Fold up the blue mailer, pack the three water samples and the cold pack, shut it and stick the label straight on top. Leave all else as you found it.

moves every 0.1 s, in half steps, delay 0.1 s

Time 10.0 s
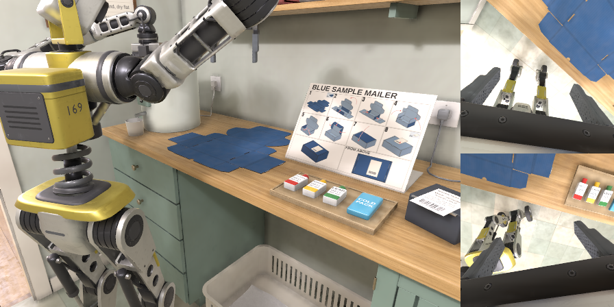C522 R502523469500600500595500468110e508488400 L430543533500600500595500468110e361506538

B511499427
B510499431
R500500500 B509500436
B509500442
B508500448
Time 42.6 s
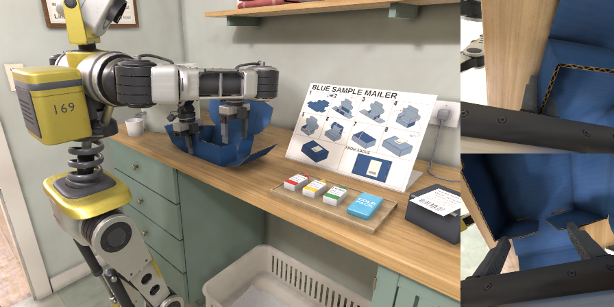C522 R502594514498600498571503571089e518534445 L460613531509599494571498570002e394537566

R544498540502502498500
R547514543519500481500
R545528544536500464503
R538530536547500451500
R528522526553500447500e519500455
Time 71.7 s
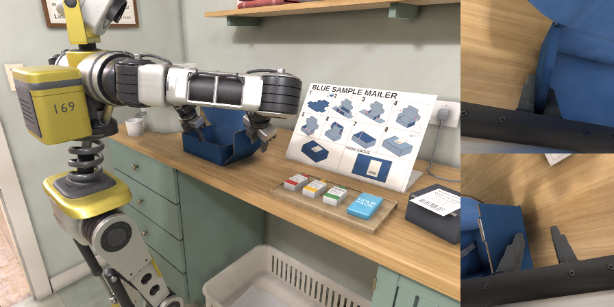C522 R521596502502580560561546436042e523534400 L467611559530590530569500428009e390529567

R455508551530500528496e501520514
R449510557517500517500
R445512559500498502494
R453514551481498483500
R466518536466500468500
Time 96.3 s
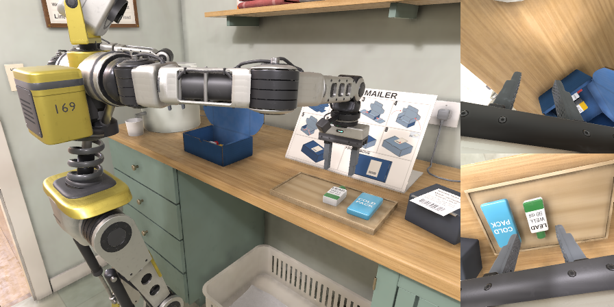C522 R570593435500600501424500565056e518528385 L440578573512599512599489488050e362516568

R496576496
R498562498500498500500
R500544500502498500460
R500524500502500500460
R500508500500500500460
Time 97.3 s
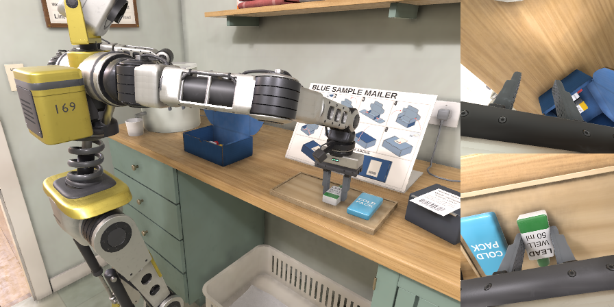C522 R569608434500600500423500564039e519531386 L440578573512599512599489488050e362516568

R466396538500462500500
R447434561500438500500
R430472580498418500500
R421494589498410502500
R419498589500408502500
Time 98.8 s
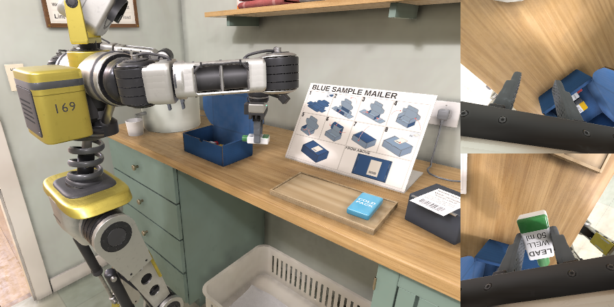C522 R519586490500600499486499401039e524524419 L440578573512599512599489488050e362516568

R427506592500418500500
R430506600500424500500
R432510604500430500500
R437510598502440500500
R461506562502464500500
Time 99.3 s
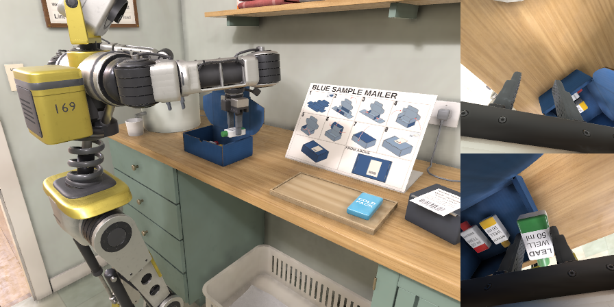C522 R500588516500600499557499418039e518525447 L440578573512599512599489488050e362516568

R487502523
hold
hold
R500500500500500500500
hold
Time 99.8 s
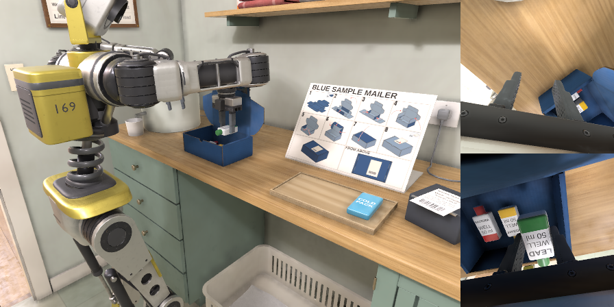C522 R495589524500600500569500428039e514526455 L440578573512599512599489488050e362516568

R502520500
R502554500
R500582500
R498590500
R498582498
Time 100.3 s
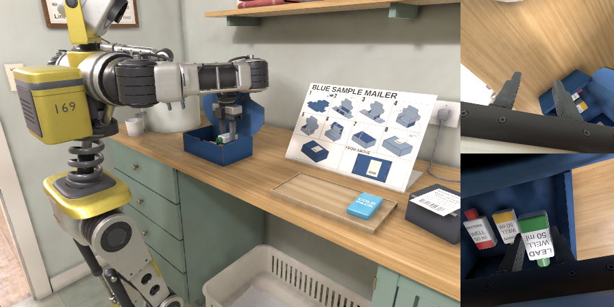C522 R495599524500600500569500428039e513531456 L440578573512599512599489488050e362516568

R500566498
R502544500500500500511
hold
hold
hold
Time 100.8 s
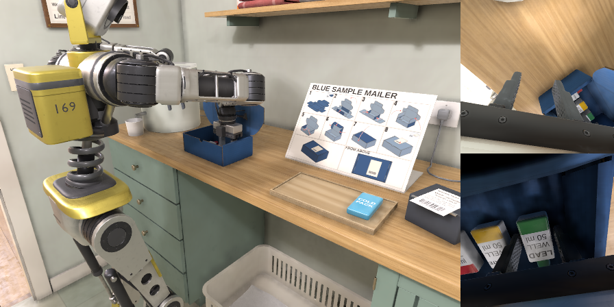C522 R495614524500600499569500428050e511539457 L440578573512599512599489488050e362516568

R500470500
R500416500
R506378492500504500500
R517372475500514500500
R535404446500532500500
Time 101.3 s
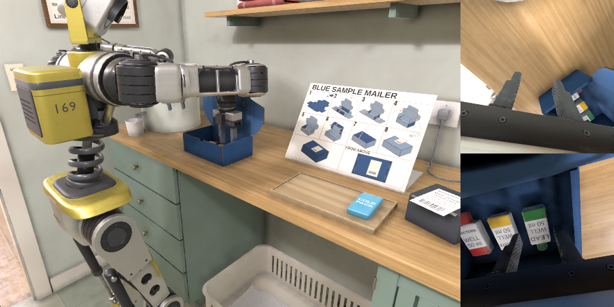C522 R495599523500600500569500427050e513531455 L440578573512599512599489488050e362516568

R555450413500552500500e543468407
R572486392498570502524e542482389
R582500387498580502500
R588504391498588500500
R592502397500594500500
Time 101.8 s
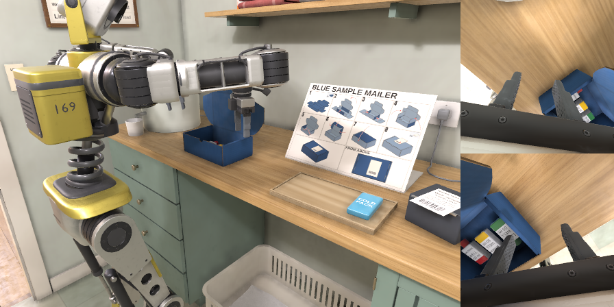C522 R510585501500600500525500403074e523523430 L440578573512599512599489488050e362516568

R594502398500598500500
R597502400498600500500
R597502400498600500500
R597502400500598500500
R595504400500596500500e484500431
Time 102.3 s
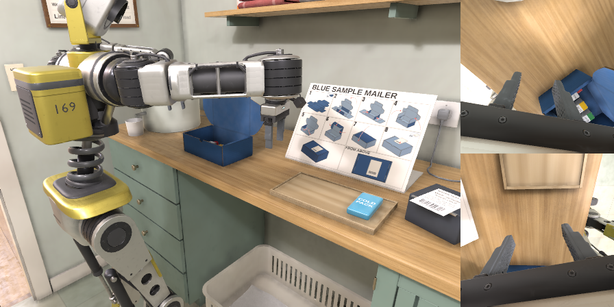C522 R535586474500600500440500420074e523525403 L440578573512599512599489488050e362516568

R595508400498594500500e483498441
R595510402498590500500
R597514402500588500500
R597516400500588498500
R595516400498588498500
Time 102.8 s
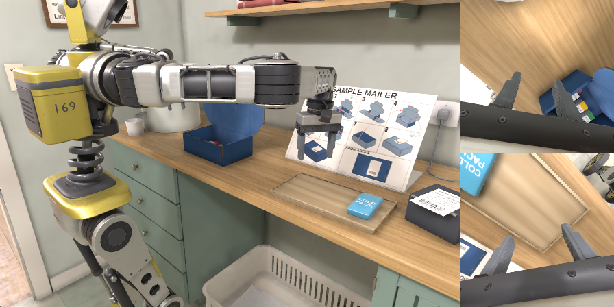C522 R560588447499600501400499494074e519526388 L440578573512599512599489488050e362516568

R595516402498586498500
R595516404500586498500
R574514426500566498500
R536506464500532498500
R510500493
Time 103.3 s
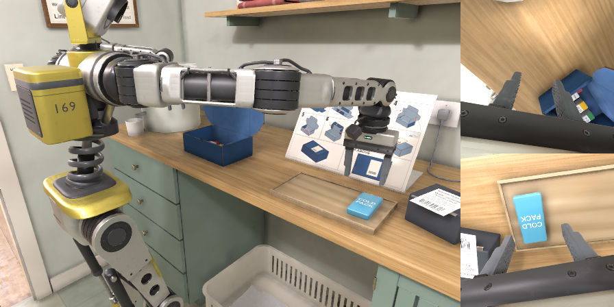C522 R584592422500600501423499564074e520528389 L440578573512599512599489488050e362516568

hold
hold
R500546506
R500590506
R500598504e507526526
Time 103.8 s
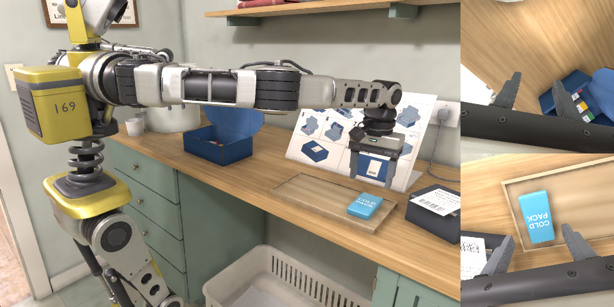C522 R585595421501600501426500567074e520530391 L440578573512599512599489488050e362516568

R500574502500498500460e507524524
R500540502500498500460e501514514
R498514500500500500460
R500508500500500500490
R500498500500500500490
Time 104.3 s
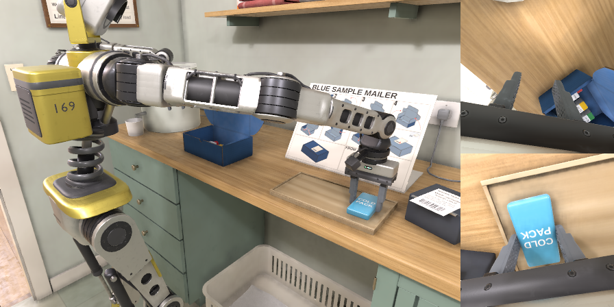C522 R585611422500600500425500566055e521535395 L440578573512599512599489488050e362516568

R500452500500500500490
R496398504500498500500
R477378523500490500500
R454396545500480500500
R432438570500470500500
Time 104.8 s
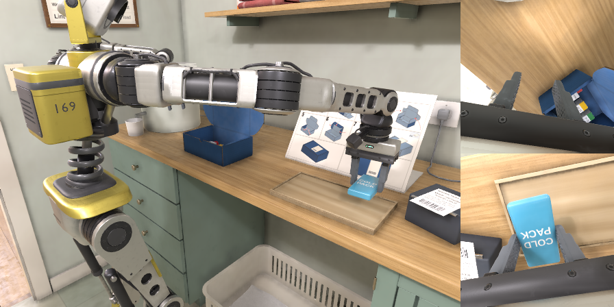C522 R583594424500600500423500564055e520528390 L440578573512599512599489488050e362516568

R415476587500462502500
R405496598500458502500
R403498600500458502500
R403500600500458502500e510490529
R405500600500456502500
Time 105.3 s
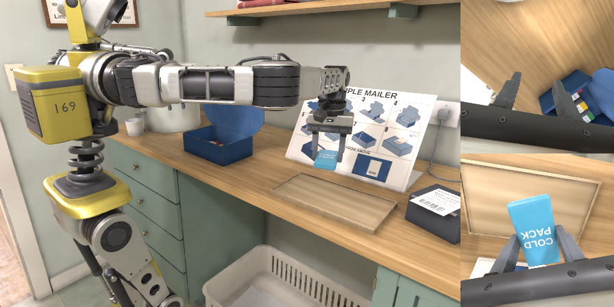C522 R562586446500600500406500535055e519526388 L440578573512599512599489488050e362516568

R405498600500456500500
R403500598500456500500
R405500596502454502500
R405500596502452502500
R405500598500452500500e509492588
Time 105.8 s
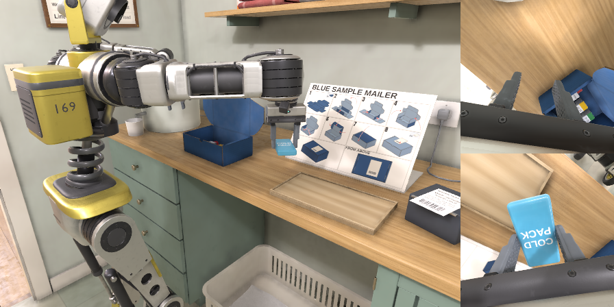C522 R537586472500600500400500495055e523525402 L440578573512599512599489488050e362516568

R405500598500454500500e504490598
R407498597500456500500e496492604
R409500599500456502500
R412502601502462502500
R414504605502470500500
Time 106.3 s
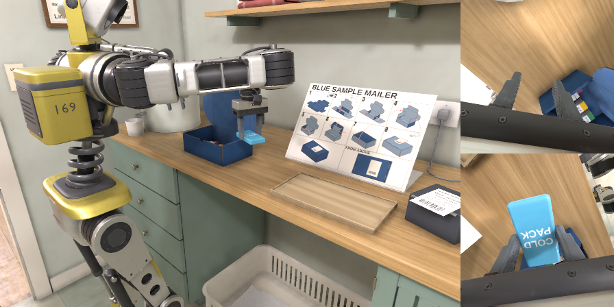C522 R512586499500600499411500454055e523523428 L440578573512599512599489488050e362516568

R418506607502476500500
R418506607500478500500
R420508607500480500500
R426506600502480500500
R453504563
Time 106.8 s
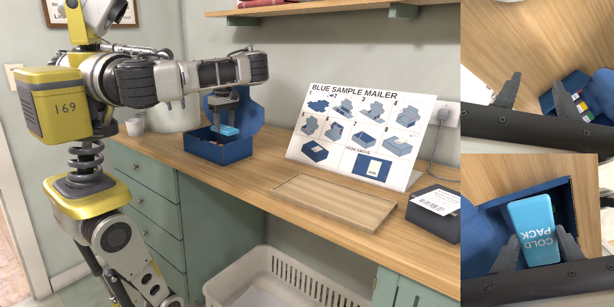C522 R490588527500600499425499434055e511526459 L440578573512599512599489488050e362516568

R485502523502496500500
hold
hold
R500498500
hold
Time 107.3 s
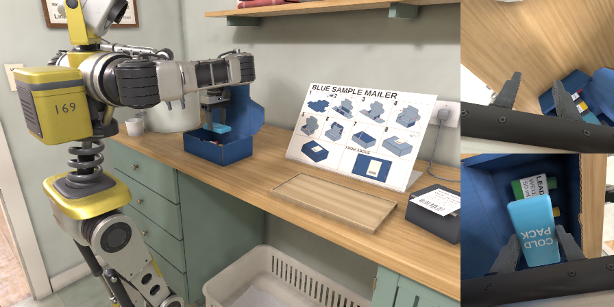C522 R484589535499600500429500430055e505527466 L440578573512599512599489488050e362516568

hold
R502498498
hold
hold
hold
R500544500 L525472487484468501486
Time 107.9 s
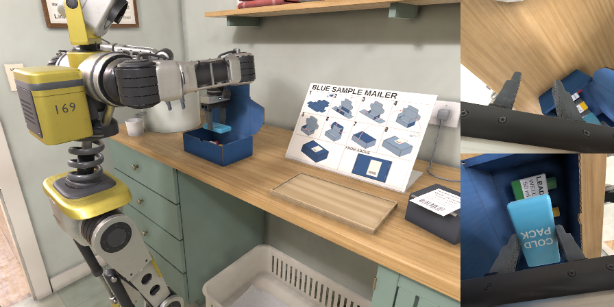C522 R484589535499600500428500430055e505527466 L440578573512599512599489488050e362516568

R498586500500502500500 L551444473466434500500
R500596500 L568432470458420498500e564470498
R500572500500500500511 L569434480458422498500
R498540500 L571434514462434496500
R498504500 L573446548466446494500
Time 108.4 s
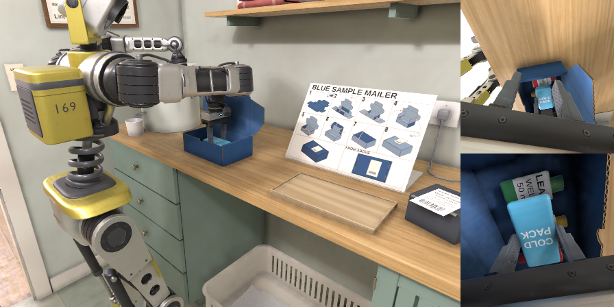C522 R484606535499600500428499431061e503536467 L453565568512599490591493542050e374511567

R500448500 L570478562472462494500
R502400498 L559510555480474495500
R510378491502500500500 L534516532490488497500
R519382479504498502470
R542402456506492506500 L500502504
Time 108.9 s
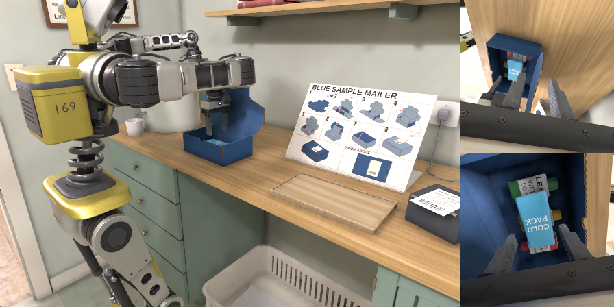C522 R485590534500600501428500430066e506527465 L469560580521594472573504569036e391514565

R562426434509488510500
R576442424511488511500e560478394
R580446419513488511500e552484389 L500500500
R580446421513488511500e540490392
R582446431511490511500
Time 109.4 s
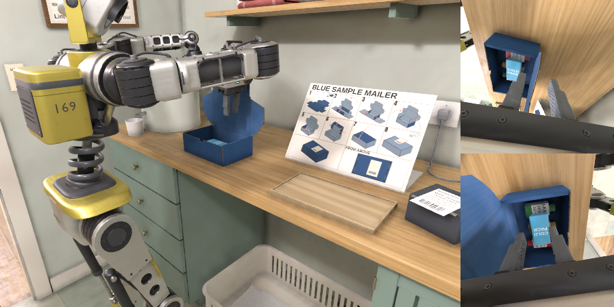C522 R500570518492599510435502424036e519519442 L469560580521594473573503568036e391514565

R592448469511500515500
R597454511509512522500
R584482539507520522500
R563510551505520518500
R534516536503512510500
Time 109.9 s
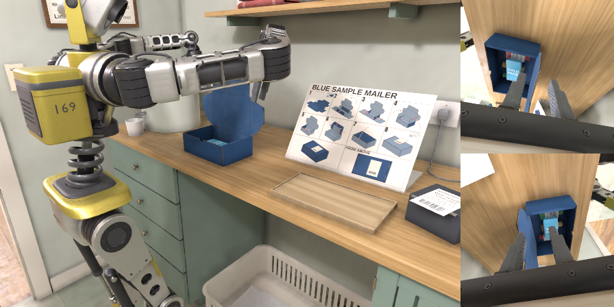C522 R524558513477595521432500427036e522519432 L469560580521594473573503568036e391514565

hold
R500502502
hold
hold
hold
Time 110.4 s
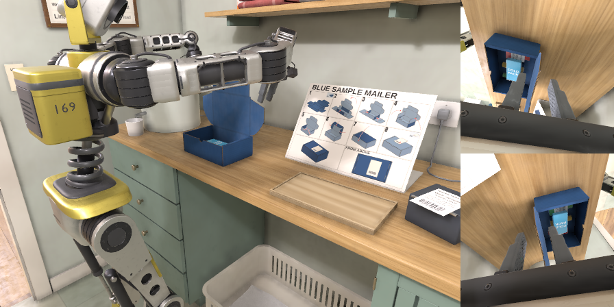C522 R528560517474594523428497431036e521521436 L469560580521594473573503568036e391514565

R500502502 L500498500
hold
L502498502
R500502500
hold
hold
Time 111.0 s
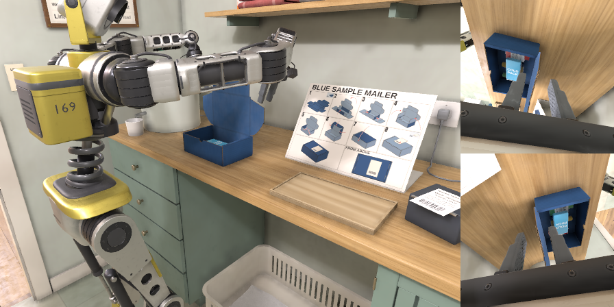C522 R528560517474594523428497431036e521521437 L469560580521594473573503568036e391514565

R492520504 L504520494
R486538509502500500500 L507540488
R487542511 L507544488502500500500
R492532508500502500464 L508532492502500498464
R494518504 L504518496
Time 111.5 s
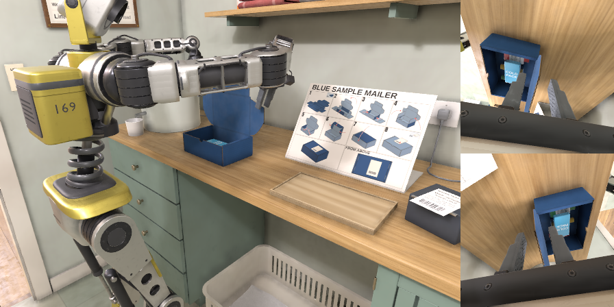C522 R526566519474594524428498431036e521524437 L470566578521594474573503568036e391516566

hold
hold
R498500498500504500500 L498500498500494500500
R490500493500526500500 L491500490500472500500
R479500485500552498500 L485500481500448502500e448478507
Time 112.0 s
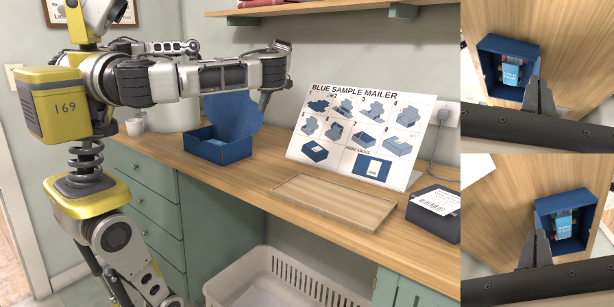C522 R526569519475594524427498432002e522525436 L470568578523594474572502570002e390517566

R467500482502568498500 L480500469502430500500
R463500484502576498500 L482500463502422498500
R459502488502580498500 L486500461502420498500
R458502494502580500500e499474488 L492500458500420498500
R458502500502580500500e497476510 L498502458500420498500
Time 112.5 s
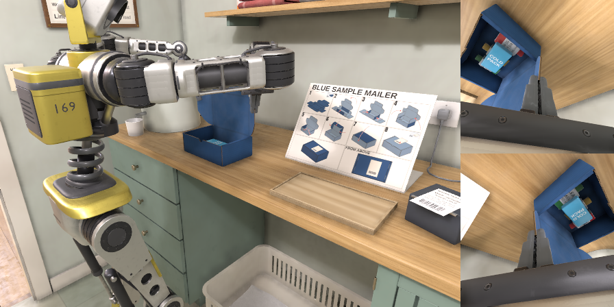C522 R518569515496594535401501486002e524522424 L466569570535594495519499598002e375511567

R460502504504580500500e494478528 L504502458500420496500
R462504508506578498500 L508504459500422494500
R465504512508574498500 L510504461502426492500
R469506512508566498500 L510504467502434492500
R472506510510554497500 L508506471503446490500
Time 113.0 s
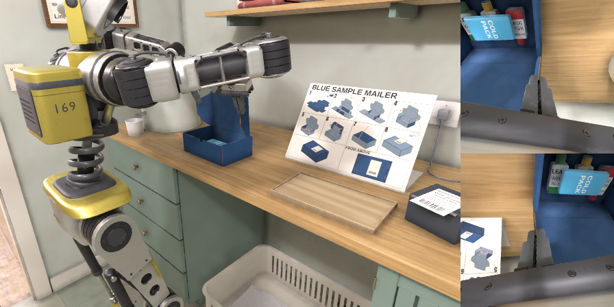C522 R507570516524591533417502555002e522517432 L466569560534591522449499586002e379503565

R478512499515532489500 L499512478509470485500
R479518487521512481500 L487518481517490479500e498496498
R479522481523500479500 L481522481521498477500
R481524481521500477500 L481524481521500479500
R483526485521500477500 L483526483521500479500
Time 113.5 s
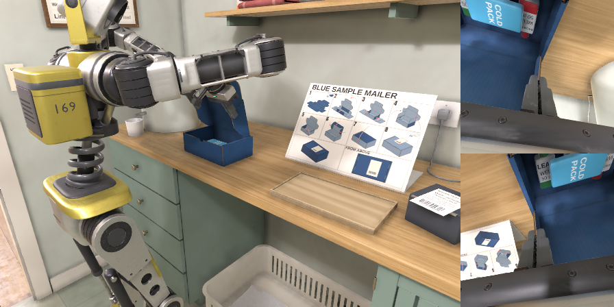C522 R501573515543581539433499575002e521518437 L465573554541581541429501570002e384501563

R483528485523500477500e497518516 L483528485521500479500
R485528485521500477500e495526520 L485528485521500479500
R485526487521500479500e495530522 L487528487519500479500
R492516492513500487500 L493518490511500487500
R496506498
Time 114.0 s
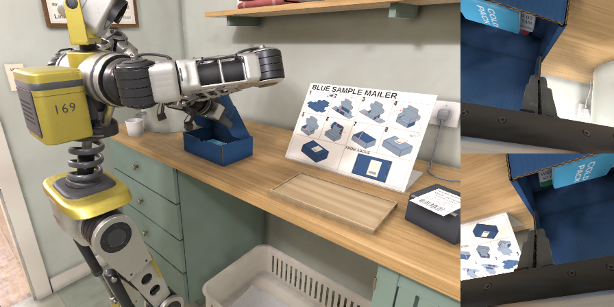C522 R497580511559560554433499574002e520525441 L461580550557560556429502571002e387510566

hold
hold
R500500500500500500514
hold
hold
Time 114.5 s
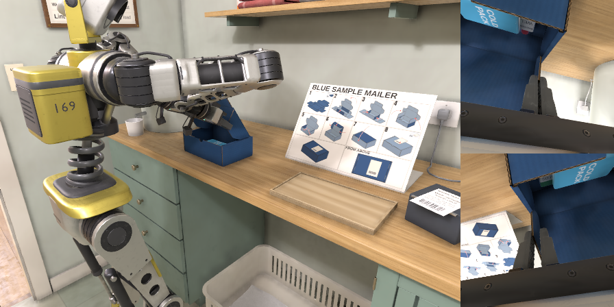C522 R496581511560558555433499575016e520525442 L461580549558558557429502571002e389511566

hold
R496494496496500504500
R487486491493500510500
R483476485489500513500
R483474483485500515500
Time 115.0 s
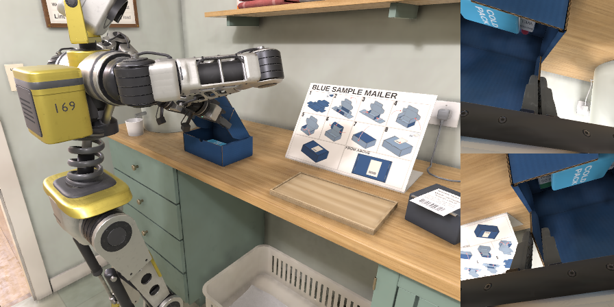C522 R495579510557563553433498575016e520524441 L461580549558558557429502571002e389511566

R503464474477492515540
R538452456463476510540
R559434453454460505537
R558420463452448499500
R545412483454438493500
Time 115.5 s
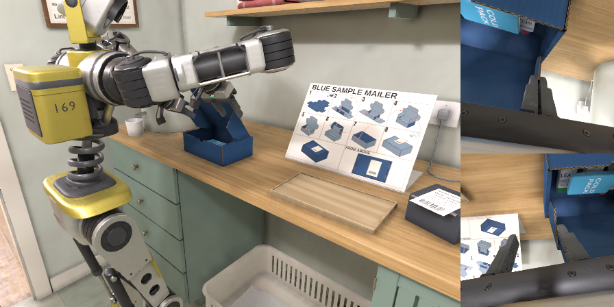C522 R502566500542581540420513558062e523513425 L461580549558559557429502571002e388511566

R532412502455430489500
R519414519459426484500
R506420534461426482500
R485444553465430482500e478458563
R462478576473438485500
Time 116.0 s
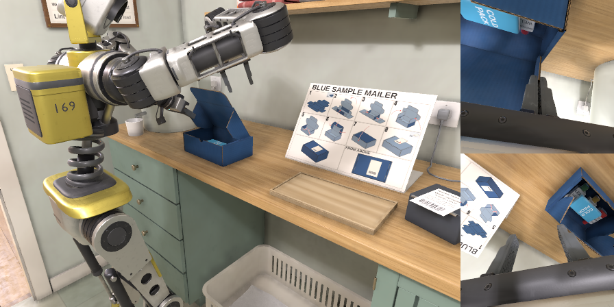C522 R507543504530591530406534490062e520502420 L461580549558559556429502571002e389511566

R445504591479448487500
R437518596483454487500
R435522594485458489500
R435524594487460491500 L500502500
R442528565492468492500
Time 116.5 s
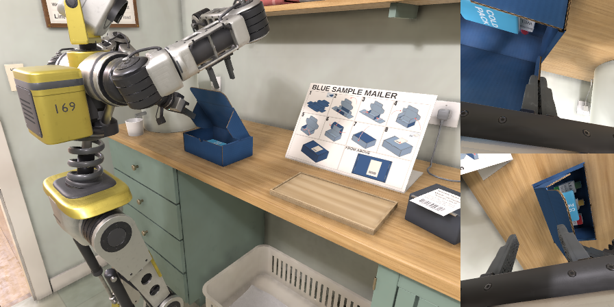C522 R492545528527593526425537445062e511498447 L461580549558559556429502571002e389511566

R455534517496484496500
R467536480500496498500
R474534473
R479538477
R483544481e506508498
